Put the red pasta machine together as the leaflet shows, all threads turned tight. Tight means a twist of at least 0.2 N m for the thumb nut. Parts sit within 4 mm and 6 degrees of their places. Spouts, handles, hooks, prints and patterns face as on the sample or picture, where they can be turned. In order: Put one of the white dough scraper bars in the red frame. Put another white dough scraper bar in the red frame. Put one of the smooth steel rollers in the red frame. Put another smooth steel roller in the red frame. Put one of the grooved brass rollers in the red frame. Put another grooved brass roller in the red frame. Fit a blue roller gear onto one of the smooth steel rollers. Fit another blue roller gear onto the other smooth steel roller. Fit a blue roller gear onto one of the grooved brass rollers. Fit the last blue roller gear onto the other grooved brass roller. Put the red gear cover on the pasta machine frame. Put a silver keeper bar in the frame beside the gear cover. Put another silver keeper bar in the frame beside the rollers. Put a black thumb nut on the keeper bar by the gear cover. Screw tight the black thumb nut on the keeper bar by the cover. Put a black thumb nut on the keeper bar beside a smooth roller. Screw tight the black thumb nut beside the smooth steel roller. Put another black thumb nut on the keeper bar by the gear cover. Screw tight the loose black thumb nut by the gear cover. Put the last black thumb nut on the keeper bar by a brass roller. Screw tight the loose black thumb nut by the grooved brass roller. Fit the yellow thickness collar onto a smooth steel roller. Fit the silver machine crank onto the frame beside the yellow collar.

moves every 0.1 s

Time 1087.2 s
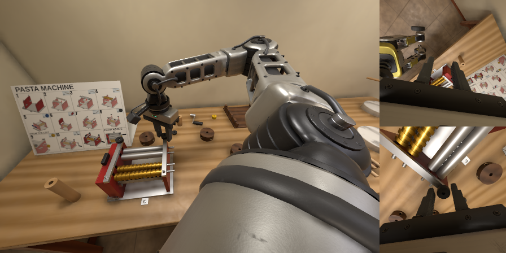C542 R476585329500600500407500537034e546521346 L403514233500600500433500574037e403488167 E448542

R500500500500443500500
R500500500500444500500
R500500500500444500500
R500500501500443500500e501499500
R500500501500443500500
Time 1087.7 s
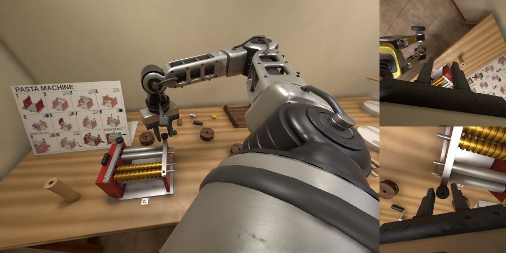C542 R476585330500600500422500438034e546521346 L403514233500600500433500574037e403488167 E448542

R500500500500443500500
R500500499500443500500
R500500500500444500500e501499500
R500500500500444500500
R500500500500443500500
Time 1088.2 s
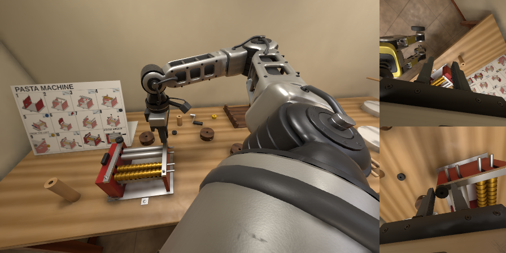C542 R476584329500600500515500401034e546521346 L403514233500600500433500574037e403488167 E448542

R500500500500443500500
R500500500500443500500e501498500
R500500500500443500500
R500500500500444500500
R500500500500444500500
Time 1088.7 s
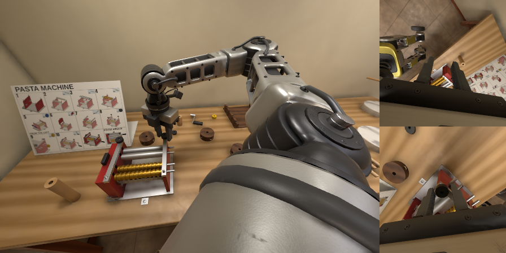C542 R476584329500600500593500464034e546521346 L403514233500600500433500574037e403488167 E448542

R500500500500443500500e501499500
R500500500500443500500
R500500500500443500500
R500500500500444500500
R500500500500444500500e500499500
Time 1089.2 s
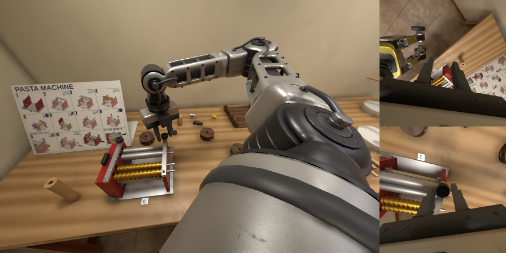C542 R476584329500600500578500563034e546522346 L403514233500600500433500574037e403488167 E448542

R500500500500443500500
R500500500500447500466
R500500500500466500500
R500500500500490500500
R499500499500520500500
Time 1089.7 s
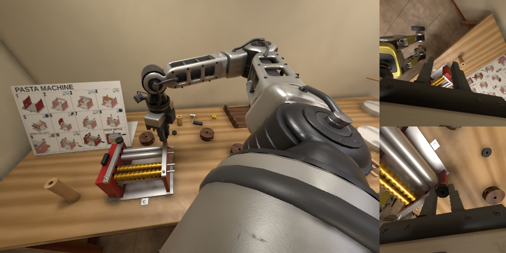C542 R476585330500600500531500595024e546522346 L403514233500600500433500574037e403489167 E448542

R499500499500544500500e500497500
R499500499500555500500
R499500499500558500500
R500500499500558500500
R500500499500557500500e500498500
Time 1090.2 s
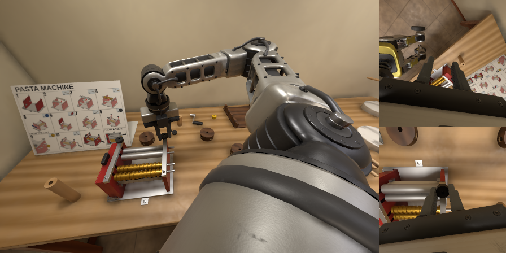C542 R476584330500600500597500524024e546522346 L403514233500600500433500574037e403488167 E448542

R500500499500557500500
R500500499500557501500
R500500499500557501500
R501500499500557501500e500498499
R501500499500557500500
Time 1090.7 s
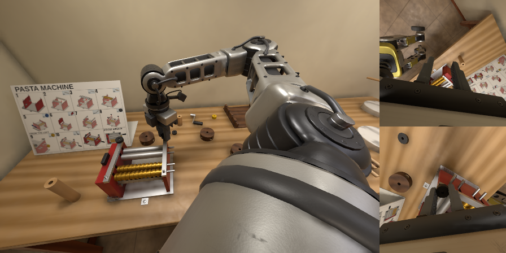C542 R476584330500600500576500435024e546521346 L403514233500600500433500574037e403488167 E448542

R501500499500557500500
R501500499500557500500
R501500499500558500500e501498500
R501500499500558500500
R502500498500557500500
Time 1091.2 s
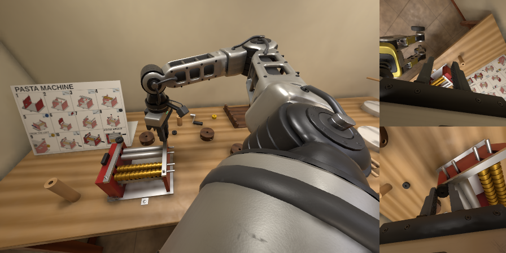C542 R475585330500600500470500405024e545521346 L403514233500600500433500574037e403488167 E448542

R502500498500557500500
R501500498499557500500e502499500
R501500498499557500500
R501500497499557500500
R501500497499557501500e500498499
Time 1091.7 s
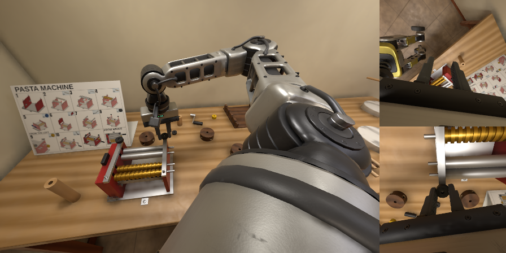C542 R476585330500600500402500480024e545521346 L403514233500600500433500574037e403488167 E448542

R501500497499557501500
R501500497499557500500
R500500497499557500500
R500500497500557501500e501499500
R500500497500553501500
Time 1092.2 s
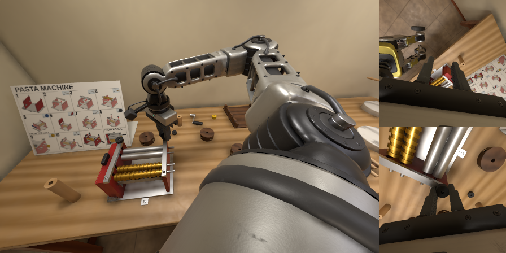C542 R476585330500600501434500575024e546521345 L403514233500600500433500574037e403489167 E448542

R500500497499533500500
R500500498499512500500
hold
hold
R500500500500500500500
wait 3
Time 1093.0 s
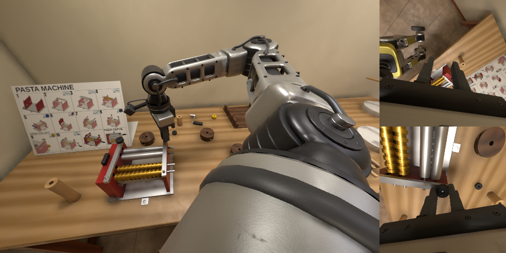C542 R476585330500600500450500587024e546521346 L403515233500600500433500574037e403489167 E448542

R500500499500499500510
R499500498500494500500
R499500498499473500500
R500500499500452500500
R500500500500443500500
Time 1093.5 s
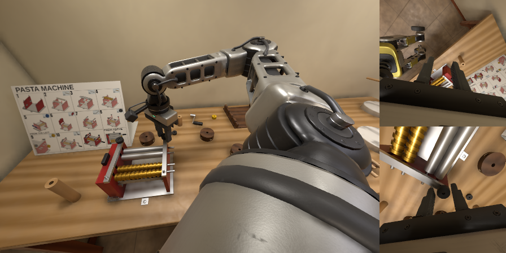C542 R476585329500600500422500563034e546522346 L403515233500600500433500574037e403489167 E448542

R500500500500441500500e501499500
R500500500500440500500
R500500500500440500500
R500500500500440500500
R500500500500440500500e501498500
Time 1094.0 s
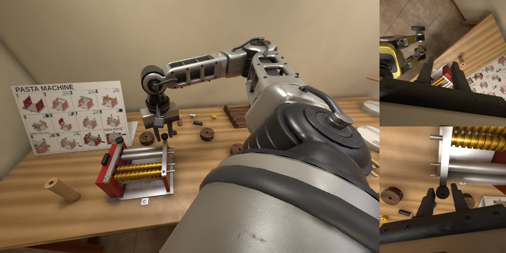C542 R476585329500600500414500449034e546522346 L403514233500600500433500574037e403489167 E448542

R500500500500440500500
R500500500500440500500
R500500501500440500500
R500500500500440501500e502500500
R500500500500440501500
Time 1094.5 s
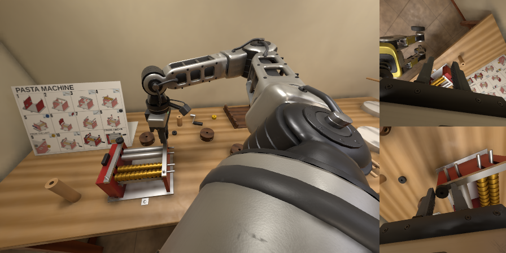C542 R476585329500600500497500400034e546522346 L403515233500600500433500574037e403489167 E448542

R500500500500444500466
R500501500500464500500
R500500498500488500500
R500500498500517500500e500498500
R500500498500540500500
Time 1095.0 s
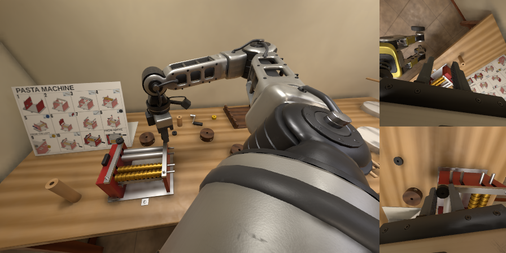C542 R476586330500600500532501405025e546523346 L403515233500600500433500574037e403489167 E448542

R500500498499550500500
R500500498499548500500e501499500
R500500498499531500500
hold
R500500498500503500500
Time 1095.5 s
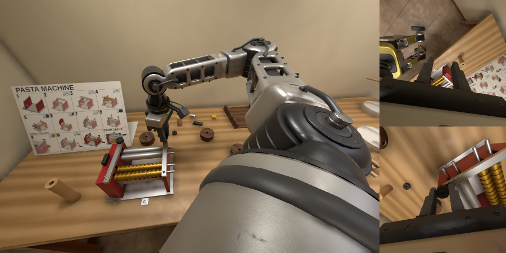C542 R476585330500600500478500402025e546522346 L403515233500600500433500574037e403489167 E448542

hold
hold
R500500498499510500500
R500500498499520500500
R500500498499524500500
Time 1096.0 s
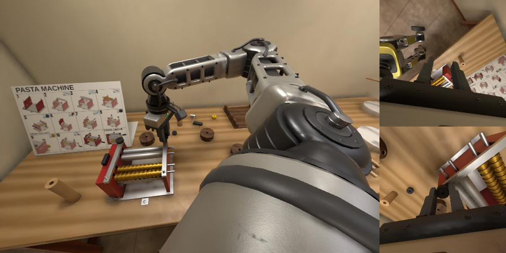C542 R476585330500600500461500408025e546522346 L403515233500600500433500574037e403489167 E448542

R500500498499525500500
R500500498499525500500
R500500498499524500500e501498500
R500500499499524500500
R500500499500525500500
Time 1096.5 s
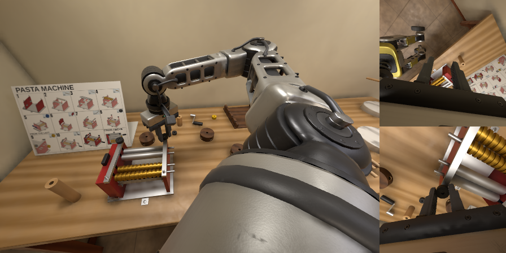C542 R476585330500600500425500433025e546522346 L403515233500600500433500574037e403489167 E448542

R500500499500525500500
R500500499500524501500
R500500499499523501500
R500500499499523500500
R500500499500524500500e501496500
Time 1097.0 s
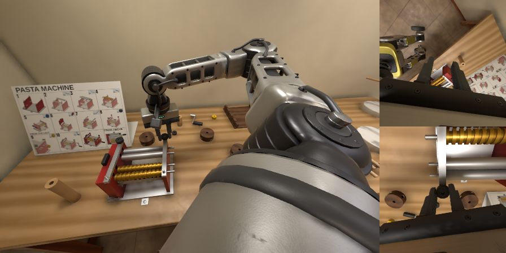C542 R476585330500600500404500471025e546522346 L403515233500600500433500574037e403489167 E448542

R500500499500524500500
R500500499500524500500
R500500499500523500500
R500500500500494500500
hold
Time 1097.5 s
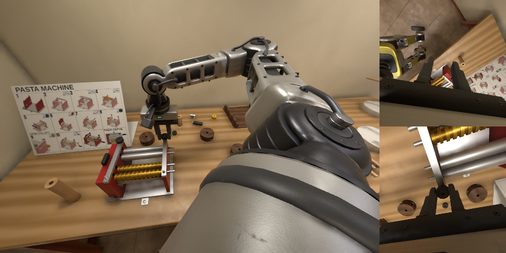C542 R476585330500600500401500488024e546522346 L403514233500600500433500574037e403489167 E448542

hold
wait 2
R500500500500504500500
R500500500500509500500
R500500500500508500500
hold
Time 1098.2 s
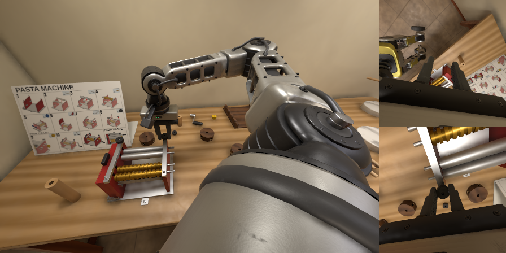C542 R476585330500600500400500494024e546522346 L403514233500600500433500574037e403489167 E448542

hold
R500500500500502500512
hold
hold
hold
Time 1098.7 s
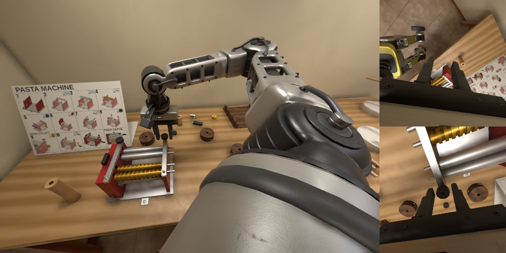C542 R476585330500600500400500496036e546522346 L403514233500600500433500574037e403489167 E448542

R500495500
R500486500
R500479504
R501475510
R503480523
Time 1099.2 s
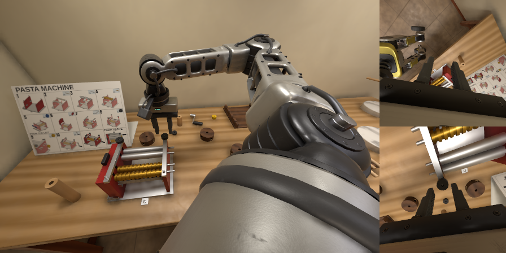C542 R476577332500600500400500496036e547520345 L403515233500600500433500574037e403489167 E448542

R504491539
R505507548500501500503e509501498
R506523549
R505535546500500500505
R504543541
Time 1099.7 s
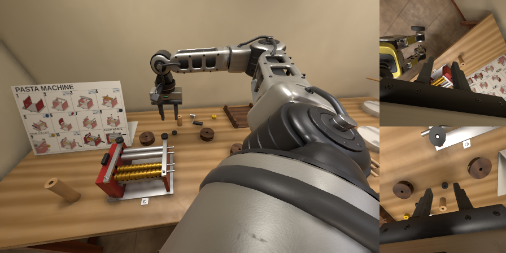C542 R478583355500600499400500497044e550522345 L403514233500600500433500574037e403488167 E448542

R503546534501500500503
R503545527
R502538518
R501528508
R500517501
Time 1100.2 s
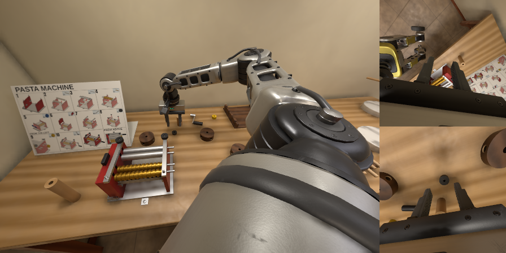C542 R480603367500600500400500497047e545528346 L403514233500600500433500574037e403488167 E448542

R500507499
hold
R500500500
hold
R499504500
R498510500
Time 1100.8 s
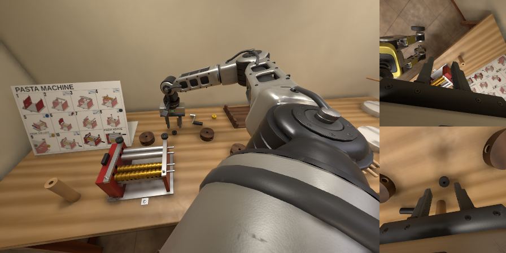C542 R480606367500600500400500497047e545528346 L403514233500600500433500574037e403488167 E448542

R498516500500499500500
R498521500
R498521500
R499517500
R500511499
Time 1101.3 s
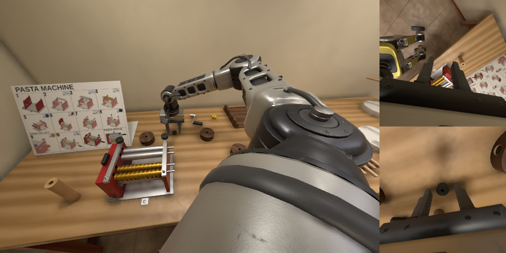C542 R479616367500600500400500496047e542532347 L403514233500600500433500574037e403488167 E448542

R500505500
hold
hold
R500499500499500500460
R500500500499500500460
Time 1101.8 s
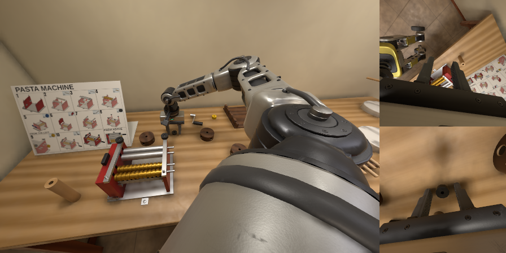C542 R479617367500600500400500496047e541532347 L403514233500600500433500574037e403488167 E448542

R500500500500500500465
hold
R500499500
R500495500e501496500
R500488500e503491500
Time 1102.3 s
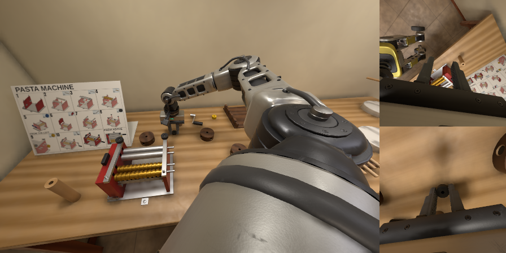C542 R479616367500600500400500496025e541532347 L403514233500600500433500574037e403488167 E448542

R500481500e505493499
R500476500e508493500
R500472500e506492499
R500471500e505492499
R500477500e505494499
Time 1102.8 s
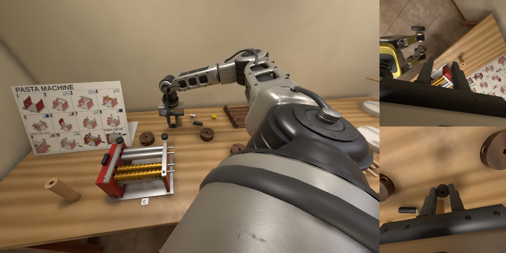C542 R479605367500600500400500496025e545527346 L403515233500600500433500574037e403489167 E448542

R500485500e503494499
R500493500e500497500
R500498500
hold
hold
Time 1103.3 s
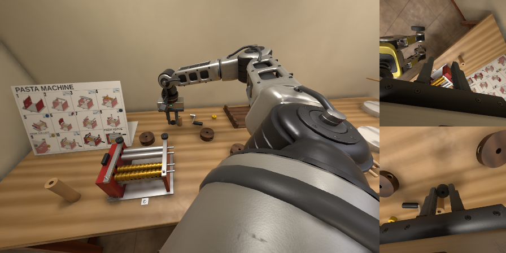C542 R479599367500600500400500496025e545526346 L403514233500600500433500574037e403489167 E448542

R497495494500497500500
R493489486500493500500
R488481477500489500500
R484475469500485500500
R480470462500483500500
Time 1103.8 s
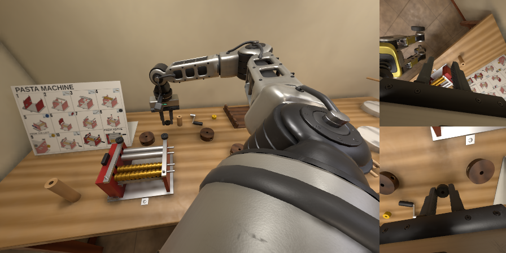C542 R474592358500600500402500480025e544524346 L403514233500600500433500574037e403489167 E448542

R479467459500482500500
R478466459500481500500
R479468458499480499500e477483500
R478471456499480499500
R476475454500480500500
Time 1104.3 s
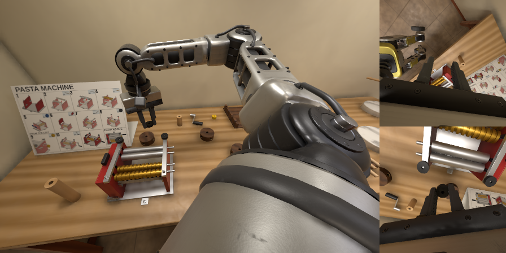C542 R461573333500600500417500444024e533516346 L403514233500600500433500574037e403488167 E448542

R475481452500480500500
R475487451499480500500
R474493450499480500500
R473498450499481501500e458490489
R474500450500481501500
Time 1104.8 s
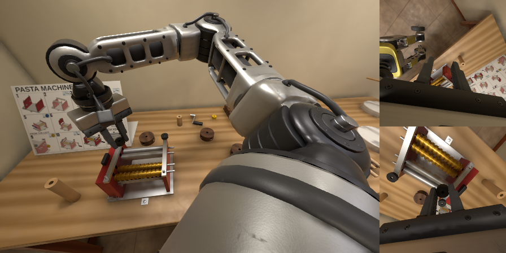C542 R447568306500600500443500418024e512510343 L403514233500600500433500574037e403489167 E448542

R476501453500482500500
R481505462499486500500
R486509473499490500500
R492511486
R497513495500498501500
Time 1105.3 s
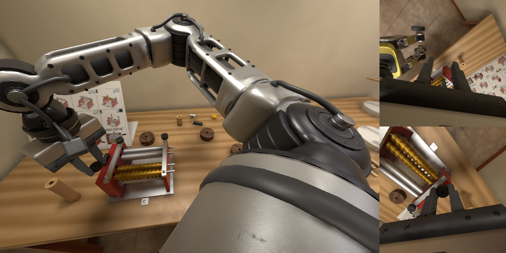C542 R439572291500600500460500408024e495510336 L403515233500600500433500574037e403489167 E448542

R500509500
hold
R500500501
hold
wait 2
R500506500
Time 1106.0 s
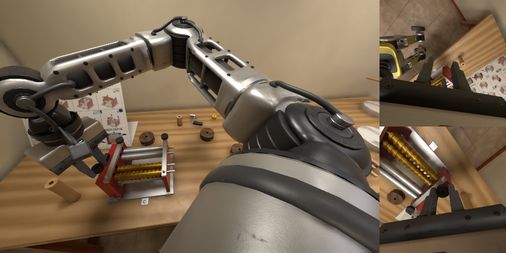C542 R439574291500600500461500408024e495512336 L403515233500600500433500574037e403489167 E448542

R501513500
R501516500
R500516500
R500513500
R500510500
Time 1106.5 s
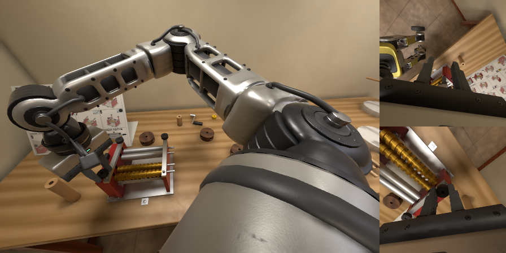C542 R440581291500600500461500408024e495515337 L403514233500600500433500574037e403489167 E448542

R500507500
R500506500
R500504500
hold
hold
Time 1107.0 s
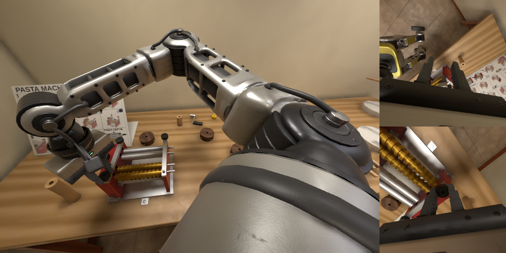C542 R440584291500600500461500408024e494517337 L403514233500600500433500574037e403489167 E448542

R500501500500524500500
R500501500500549500500e499494498
R500501500500559499500
R500501500500559499500
R500501500500559500500
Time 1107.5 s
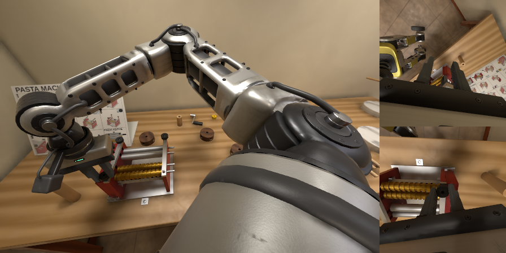C542 R440584291500600500404500473024e494514336 L403514233500600500433500574037e403489167 E448542

R500501500500559500500
R500501500500559500500e499493498
R500501500500555500500
R500501500500535500500
hold
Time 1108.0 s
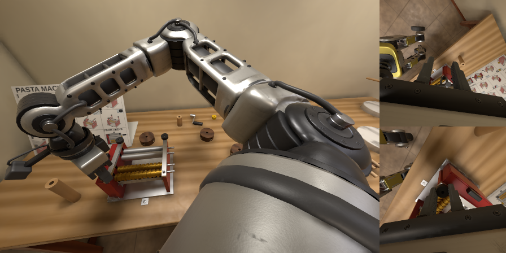C542 R440584291500600500416500555024e494512335 L403515233500600500433500574037e403489167 E448542

hold
hold
R500501500500499500510
R500501500500494500500
R500500500500475500500
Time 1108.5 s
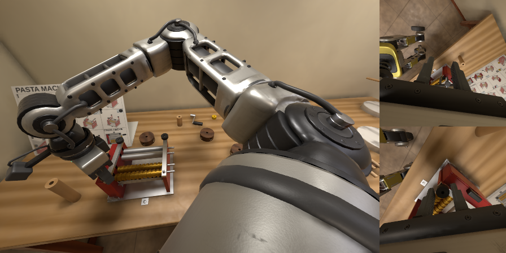C542 R440584291500600500412500548034e494512335 L403515233500600500433500574037e403489167 E448542

R500500500500455500500
R500500500500445500500
R500500500500443500500
R500500500500443500500e500502500
R500500500500444500500
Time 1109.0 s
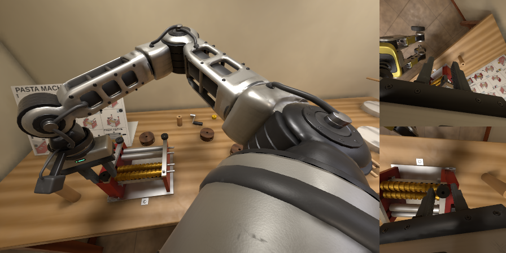C542 R440584291500600500413500451034e494515336 L403514233500600500433500574037e403488167 E448542

R499499500500444500500
R500500500500443500500
R500500501500443500500
R500500500500443500500
R500500500500444500500e499503500
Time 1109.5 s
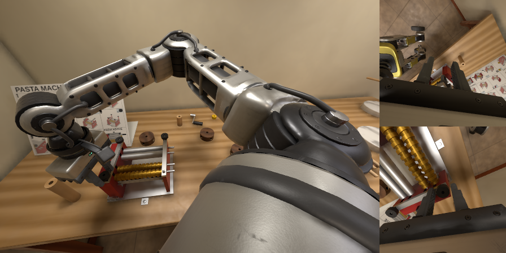C542 R440584291500600500499500400034e494517337 L403514233500600500433500574037e403488167 E448542

R500500500500446500500
R500500500500459500500
R500501500500473500500
R500500500500480500500
R500500500500481500500
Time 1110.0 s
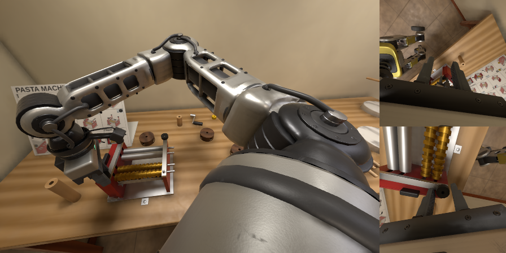C542 R440584291500600500557500418034e494519337 L403515233500600500433500574037e403489167 E448542

R500500500500481500500
R500500500500479500500
R500500500500466500500e500500500
R500500500500452500500
R500500500500445500500
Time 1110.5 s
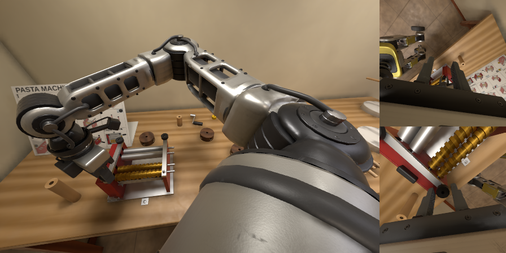C542 R440584291500600500595500468034e494520337 L403515233500600500433500574037e403489167 E448542

R500500500500444500500
R500500500500444500500e500501500
R500500500500446500500
R500500500500459500500
R500500500500473499500
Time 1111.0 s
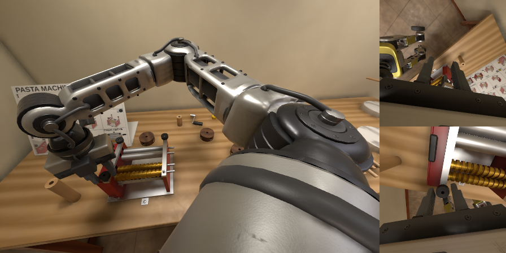C542 R440584291500600500584500554034e494521337 L403515233500600500433500574037e403489167 E448542

R500500500500480499500
R500500500500481500500
R500500500500481500500
R500500500500479500500
R500500500500466500500
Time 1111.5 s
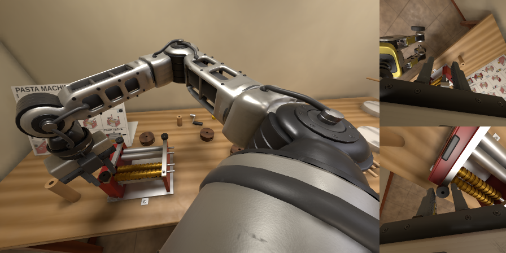C542 R440584291500600500557500582034e494522337 L403515233500600500433500574037e403489167 E448542

R500500500500452500500e500501500
R500500500500445500500
R500500500500447500466
R500500500500466500500
R500500500500490500500
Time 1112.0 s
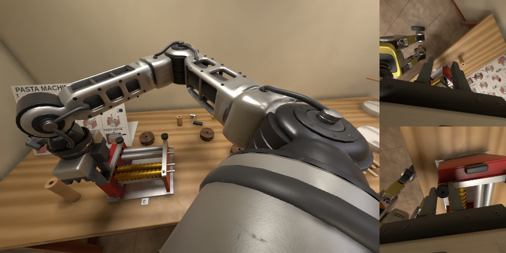C542 R440584291500600500481500598025e494523338 L403514233500600500433500574037e403489167 E448542

R500500500500520500500
R500500500500542500500e499495499
R500500500500540500500
R500500500500527500500
R500500500500520500500
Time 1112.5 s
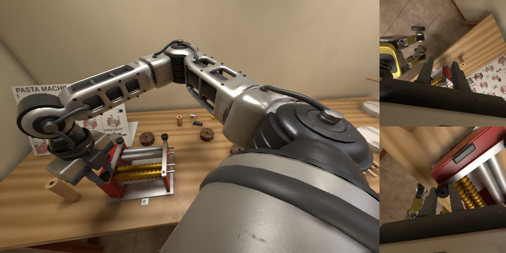C542 R440584291500600500536500593025e494522337 L403515233500600500433500574037e403489167 E448542

R500500500500519500500
R500500500500519500500
R500500500500521500500
R500500500500534500500
R500500500500548500500
